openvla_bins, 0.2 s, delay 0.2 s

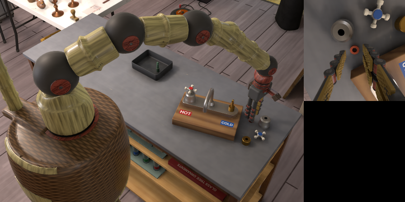R 451 55 1488, 4 69 72, -76 49 -43, 38. Base. Camera 1178, -4 -69 -72

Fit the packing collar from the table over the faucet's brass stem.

129 134 135 128 128 127 33 128 128 128
